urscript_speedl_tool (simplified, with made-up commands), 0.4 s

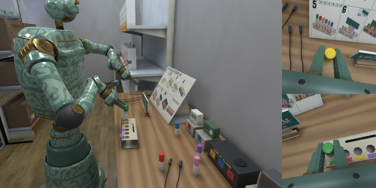R -84 382 849, 74 67 7, 9 1 -100, 19. L -38 340 1204, 74 67 7, 9 0 -100, 19. Base. Camera 506, 0 33 94, 100 1 0

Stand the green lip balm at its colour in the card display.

right: speedl(in_tool([-0.038, -0.002, 0.040, 0.00, 0.00, 0.00]), a=5)
right: rq_move(220)
left: speedl(in_tool([0.000, 0.000, 0.000, 0.00, 0.00, 0.00]), a=5)
left: rq_move(220)
set_base([0.000, 0.000, 0.000])
